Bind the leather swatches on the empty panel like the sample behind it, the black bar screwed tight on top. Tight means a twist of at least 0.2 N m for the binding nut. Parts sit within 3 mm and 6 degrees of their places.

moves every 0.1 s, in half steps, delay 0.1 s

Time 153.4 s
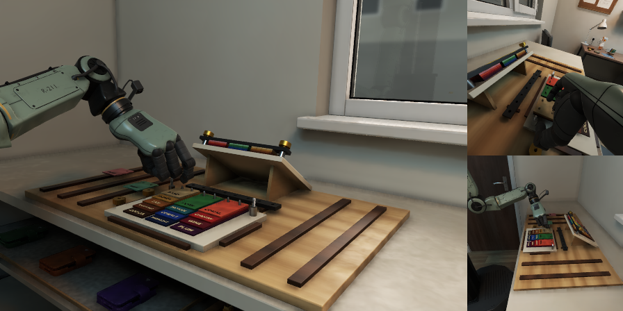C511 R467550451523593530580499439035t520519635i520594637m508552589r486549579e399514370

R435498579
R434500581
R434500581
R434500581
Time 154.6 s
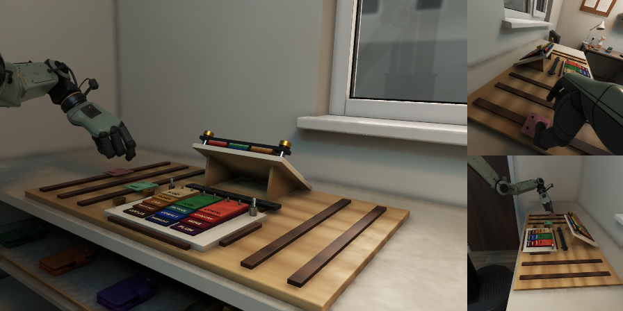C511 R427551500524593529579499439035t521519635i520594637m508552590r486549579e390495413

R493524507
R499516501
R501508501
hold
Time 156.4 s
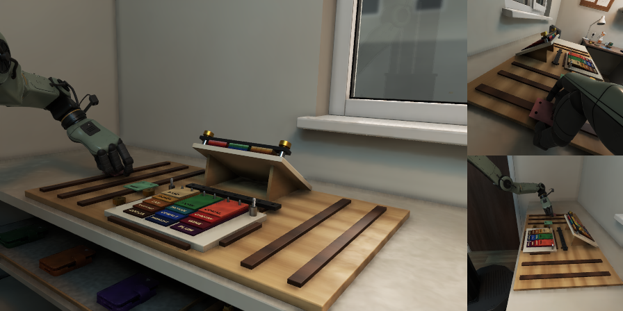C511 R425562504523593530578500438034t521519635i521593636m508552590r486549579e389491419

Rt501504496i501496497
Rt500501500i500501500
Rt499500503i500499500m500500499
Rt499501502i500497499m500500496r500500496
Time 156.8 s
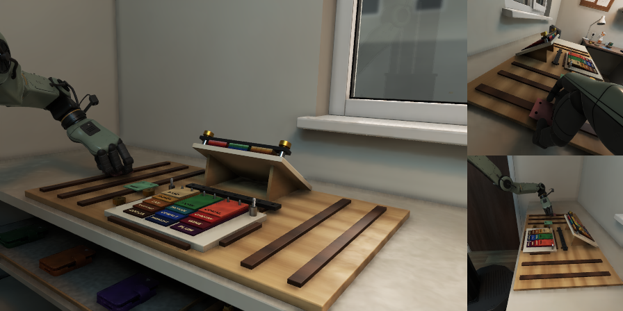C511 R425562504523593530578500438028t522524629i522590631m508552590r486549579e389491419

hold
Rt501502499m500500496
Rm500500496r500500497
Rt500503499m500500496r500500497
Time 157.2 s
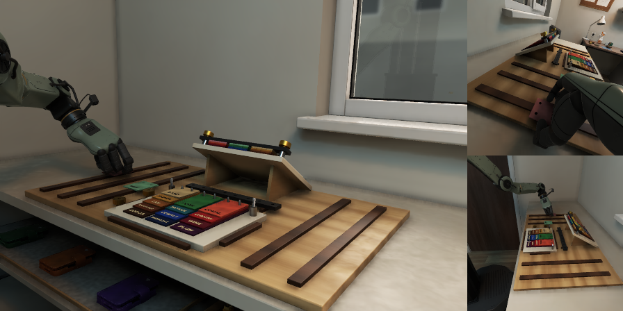C511 R425562504523593530578500438028t521523631i522589631m508552586r486549576e389491419

R501498501m500500496r500501497
R501492501m500500496r500501497
R500484500r500501497
R503470497m500501498r500501497
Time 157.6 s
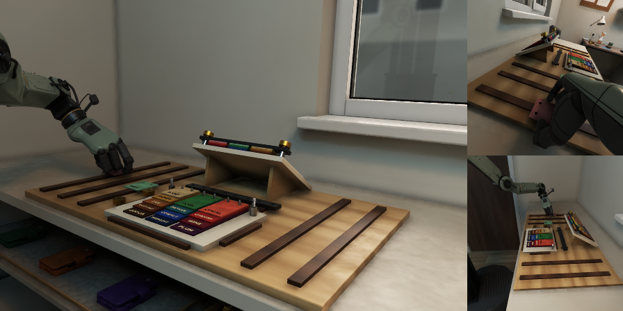C511 R425561504523593530578500438028t521523631i522589631m508552580r486550572e389491419

R505458494
R520456478
R539460459
R556476443
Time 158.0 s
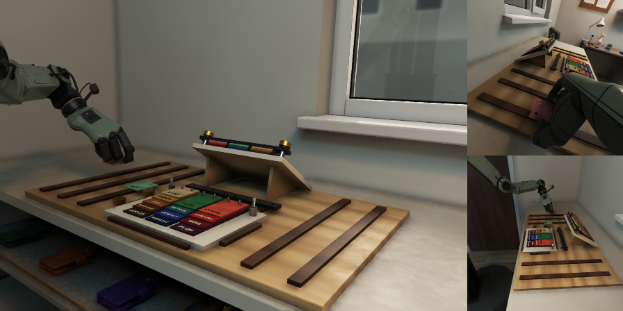C511 R427553502523593530578500438029t521523631i522589631m508553578r486550569e390494415

R568492429499500499500
R573500423
R574502422
R573502423
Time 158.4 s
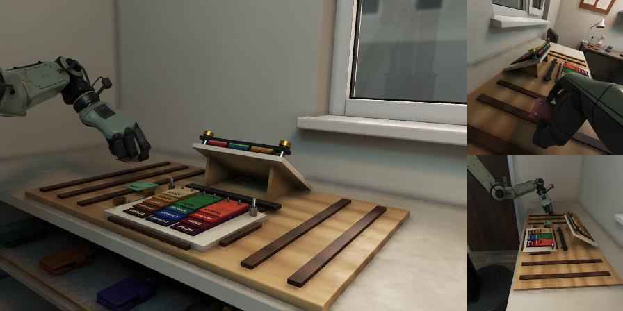C511 R441550487523593529578500438029t521523631i522589631m508553578r486550569e396503401

R572500425501498499500
R572500425
R572502422
R570500423499500499500
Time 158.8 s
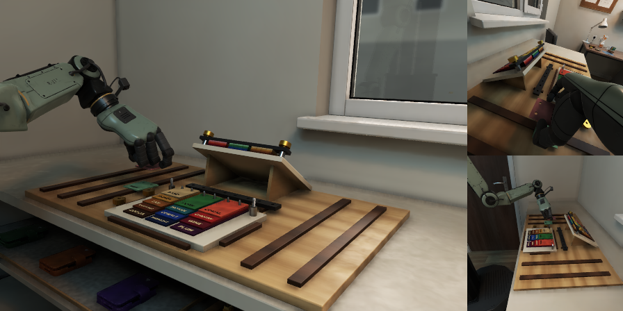C511 R457550470522593530579501439029t521523631i522589631m508553578r486550569e400510385

R572500425
R572500425
R572502425500500497500
R572500425
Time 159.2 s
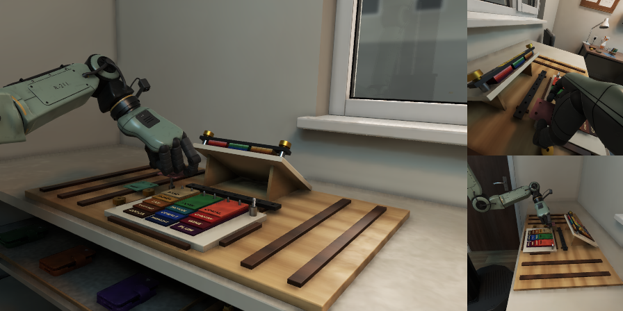C511 R473550453522593530580501439029t521523631i522589631m508553578r486550569e401513373

R572500425
R567500431
R560500438
R549500447
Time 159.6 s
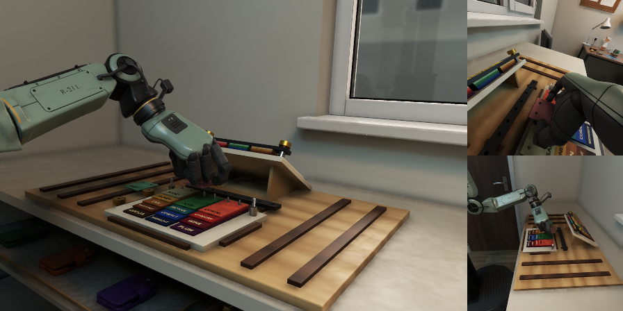C511 R489550437522593530580500440029t521523631i522589631m508553578r486550569e401514365

R540500458
R529502470
R520504480
R511504488
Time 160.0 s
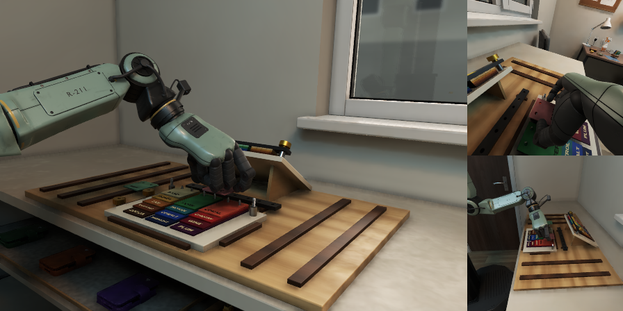C511 R498550427523593530580500440029t521523631i522589631m508553578r486550569e401515362

R505504494
hold
hold
hold
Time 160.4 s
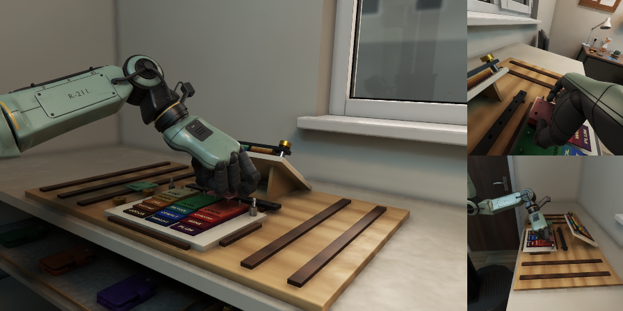C511 R499551426523592530580500439029t521523631i522589631m508553578r486550569e401515362

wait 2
R500508500
R500516500500500503500
R500518500
R501514501
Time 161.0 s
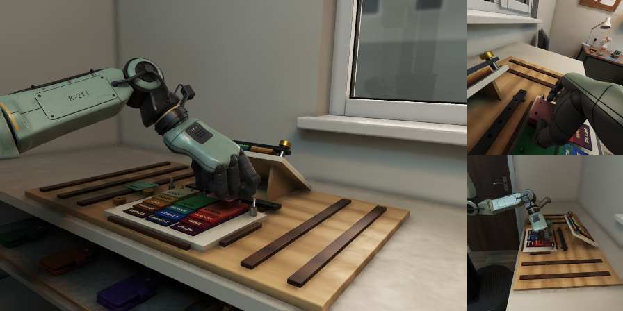C511 R499553426522593530580500439029t521523631i522589631m508553578r486550569e401515362

R500512500
R500508500
R499508499
R500510500
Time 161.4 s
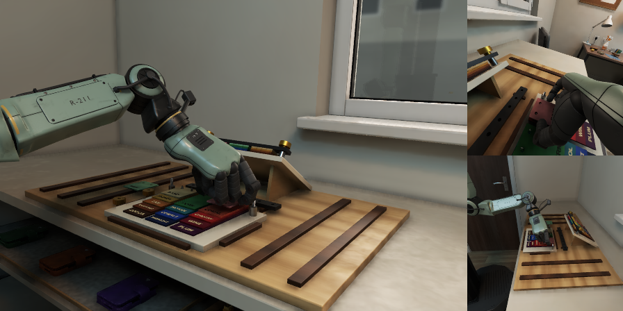C511 R500555426522593530580501439029t521523631i522589631m508553578r486550569e401515362

hold
hold
hold
R499496499t500502499
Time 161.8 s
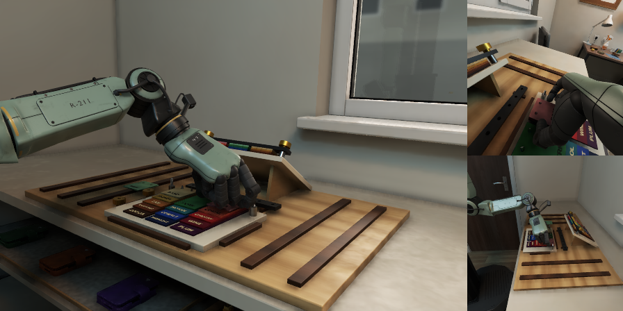C511 R500557426522593530580501439029t521523631i522589631m508553578r486550569e401515362

R500494500t500501500i500499500
R500496500t500500501i500500501
Rt500499502i500501502
Rt498498503i499502503
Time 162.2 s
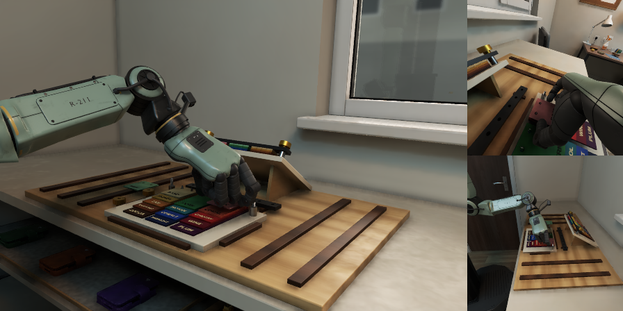C511 R500556426522593530580501439029t521523631i522589631m508553578r486550569e401515362

Rt499498501m500499503r500499503
R500498500t499498501i499502502m500499506r500499506
R499488501t499498502i499502503m500500507r500499507
R493478505t500498502m500500507r500499506
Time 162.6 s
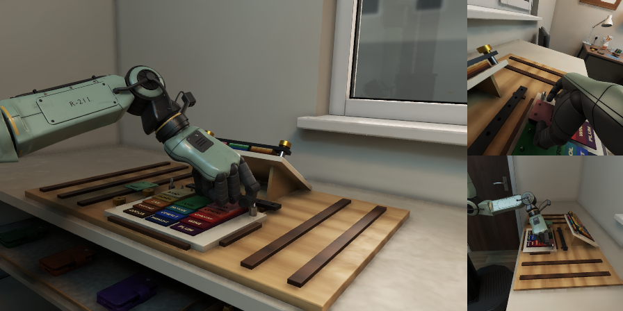C511 R499556426522593530580501439032t520521633i521591634m508552581r486550572e401515362

R481474515t500498502m500500505r500499505
R466474529i500501500
R449484546m500500502
R436496558
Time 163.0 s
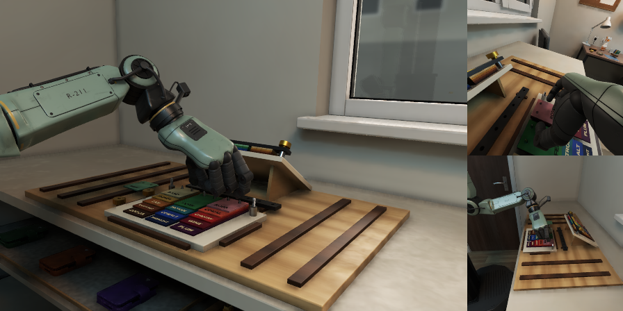C511 R495550429522593530580501439035t520519636i520593637m508552588r486548579e401515363

R426500566
R420500573500500500500
R417500573
R417502573
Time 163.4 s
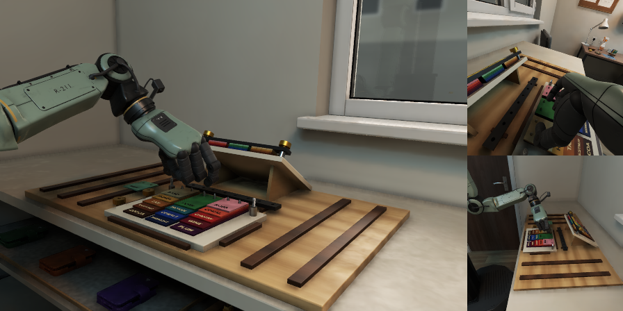C511 R480549443523593530579500439036t520518636i520594637m508552590r486548579e400514367

R417500573
R420500573
R423502569500500500500
R430504561
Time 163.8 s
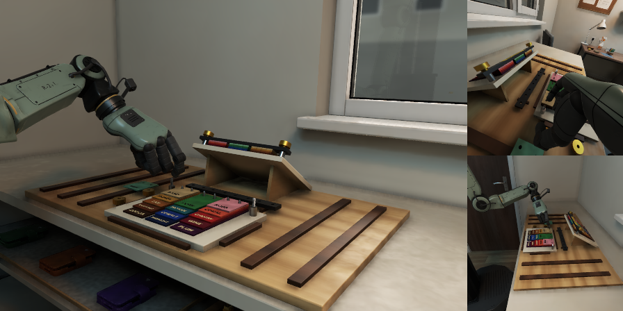C511 R461549459524592530579499439036t520518636i520594637m508552590r486548579e399513376

R446512549
R461522535
R477526520
R491524508
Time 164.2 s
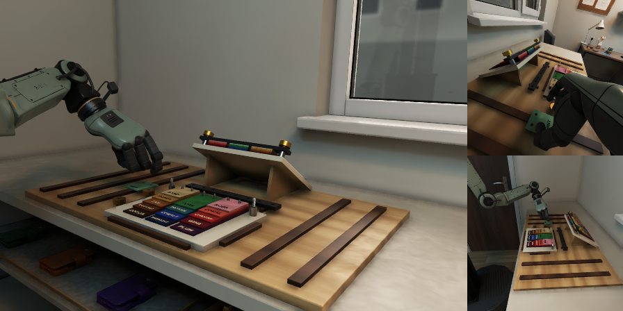C511 R449552470524592529579499439036t520518636i520594637m508552590r486548579e397510384

R499518501
R500510500
hold
R500502500
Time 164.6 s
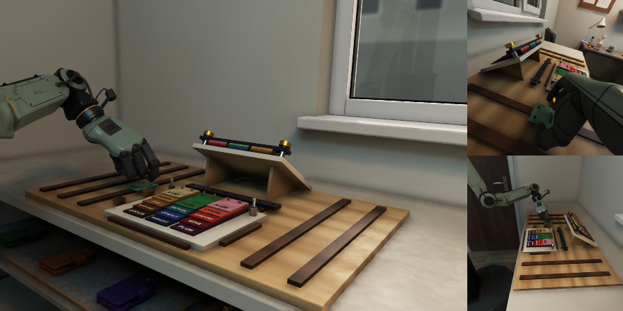C511 R448556471524592530579499439036t520518636i520594637m508552590r486548579e397510384

hold
hold
hold
R501512499
R503524500499500501500
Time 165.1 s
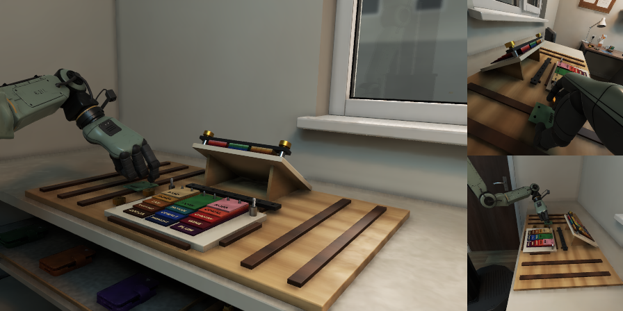C511 R448557471524592530579499439036t520518636i520594637m508552590r486548579e397510384

R501522501
R500514500
R500510500
R500506500
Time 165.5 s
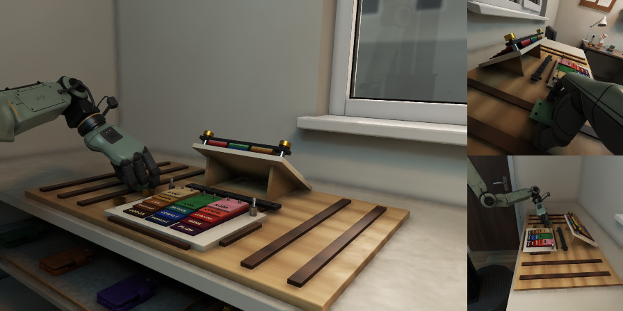C511 R448561471523593529579500439036t520518636i520594637m508552590r486548579e397510385

R500502500
Rt501502496i500498497
Rt502505493i501495494
Rt502505494
Rt501504497i501495497
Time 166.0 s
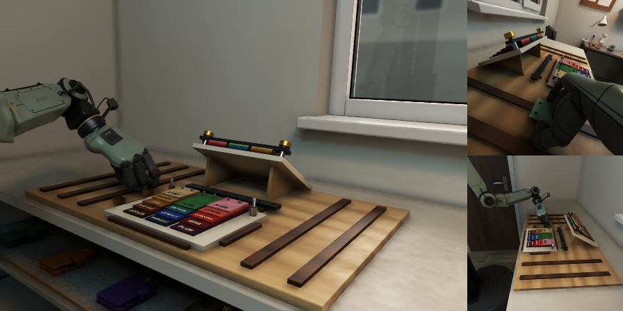C511 R448562471523593529579500439030t521522631i521590632m508552590r486548579e397510385

Rt501503499
Rt499499502i500499500
Rt499501502i500497499m500500497r500500498
Rt499502501m500499496r500500496
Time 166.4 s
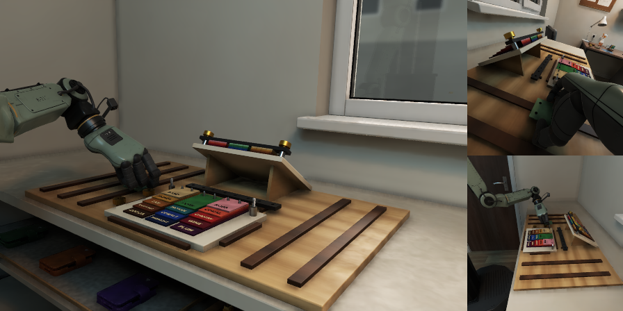C511 R448562471523593529579500439029t522523630i522589631m508552590r486548579e397510385

hold
Rt501504497i501496499m500500496r500500496
Rm500500496r500500497
Rm500500496r500501497
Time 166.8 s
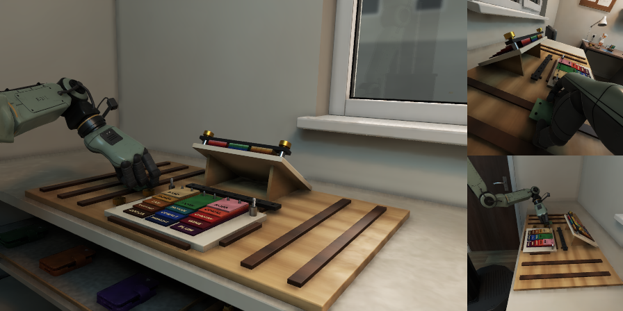C511 R448562471523593529579500439028t522523630i522589631m508552584r486548575e397510385

Rm500500496r500501497
Rr500501497
R500494500
R500486500m500501498r500501498
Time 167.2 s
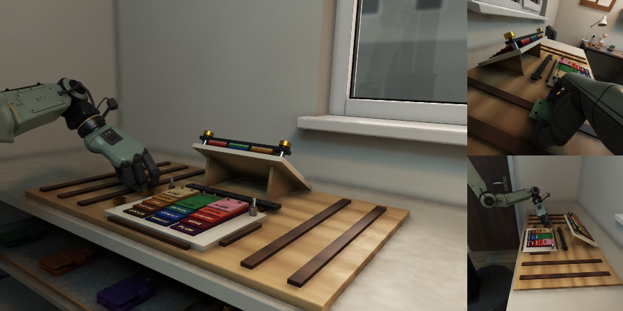C511 R448562471523593529579500439028t522523630i522589631m508552580r486550571e397510385

R501472499
R504462496
R516456485
R531456471
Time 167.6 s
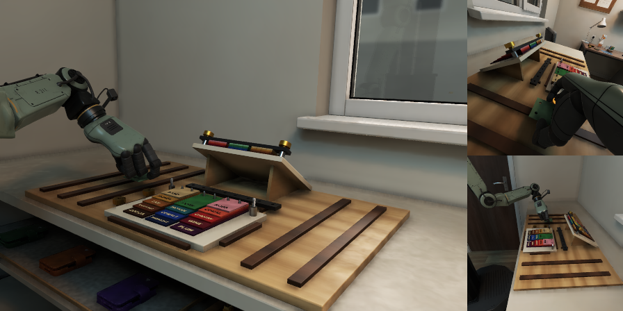C511 R449555470523593529579500439029t522523630i522589631m508553578r486550569e397510384

R550472456
R563490444
R568498438
R568498438
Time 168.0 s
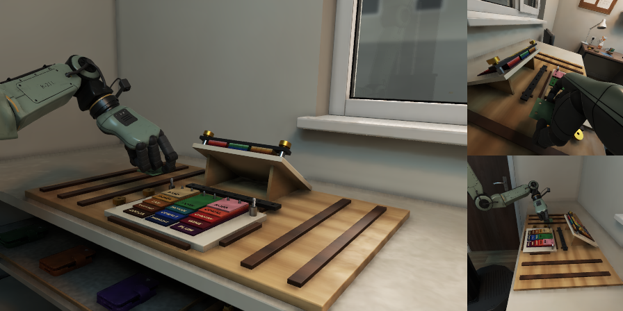C511 R460550460522593529579500439029t522523630i522589631m508553578r486550569e399512378

R568500438500500497500
R567502436
R563500441500500497500
R556500448
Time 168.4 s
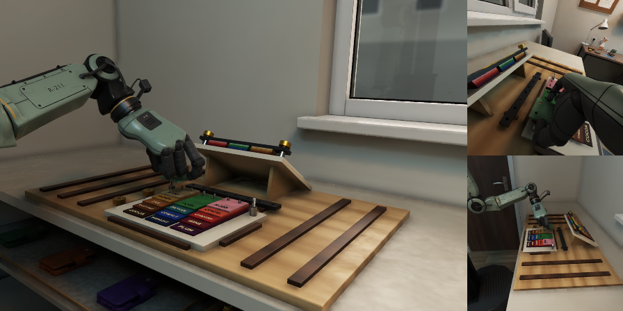C511 R475550446523593529580500440029t522523630i522589631m508553578r486550569e400514369

R547500456
R538500466
R527502476
R519504482
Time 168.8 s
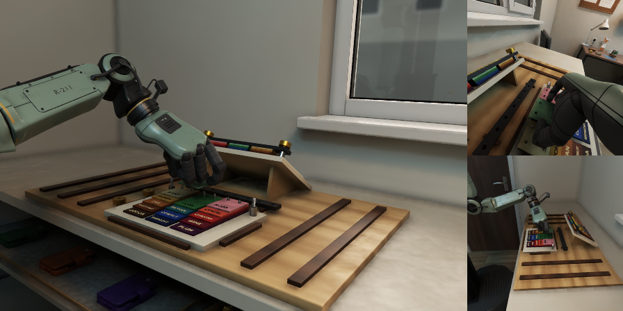C511 R485550437523593530580499440029t522523630i522589631m508553578r486550569e400515364

R511502491
R505502497
R501502499
hold
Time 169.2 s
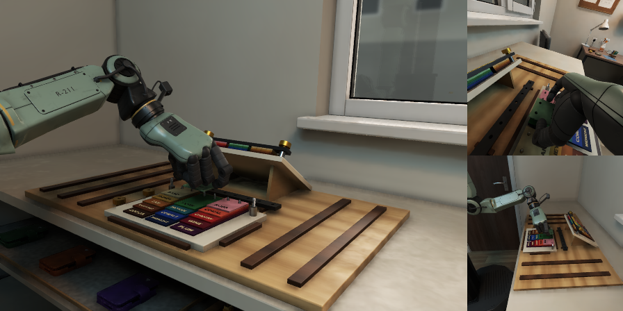C511 R487551435523593529580499440029t522523630i522589631m508553578r486550569e400515363

hold
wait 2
R499510501497500500500
R497518500
R499516499
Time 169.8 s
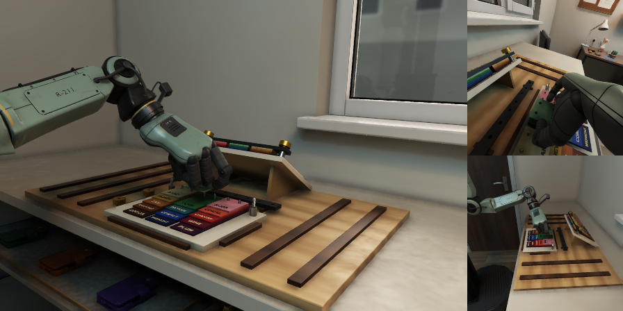C511 R487551435523593529580498439029t522523630i522589631m508553578r486550569e400515363

R499514499
R500512500
R500512500
R500508500
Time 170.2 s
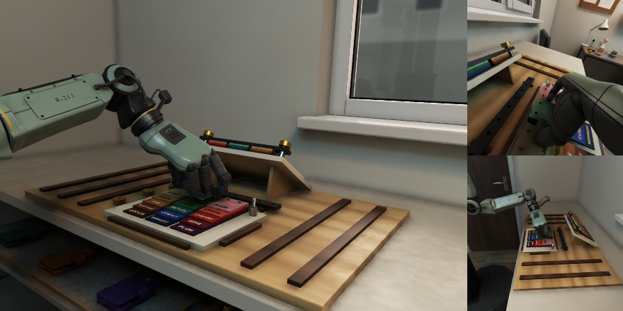C511 R487555435524593528580498439029t522523630i522589631m508553578r486550569e400515363

hold
R500500500
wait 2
R500496500t500502499i500498499
R500494500t500499500i500499500
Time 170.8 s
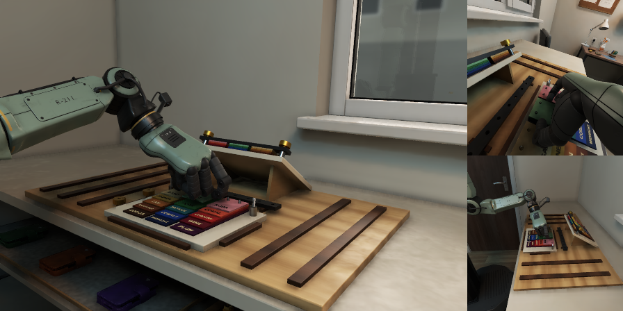C511 R487556435523593528580498439029t522523630i522589631m508553578r486550569e400515363

Rt500499501i500500501
R500498500t499499502i500501502
Rt499499503i499502503
Rt499499502i499502502m500499505r500499504
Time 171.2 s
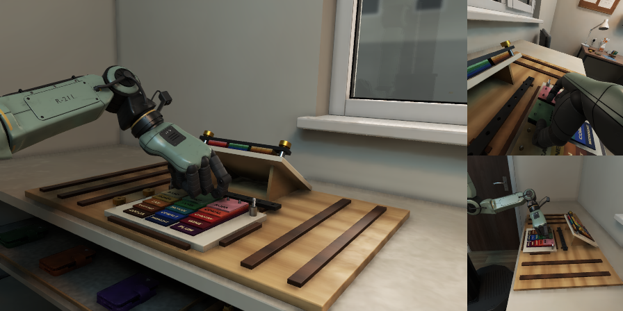C511 R487555435523593528580498439030t522522631i522590632m508553578r486550569e400515363

Rt499499501m500500507r500499506
R500504500m500500507r500498508
R500506500t498498502i499502502m500500506r500499506
R500502500t498497505i499503505m500500504
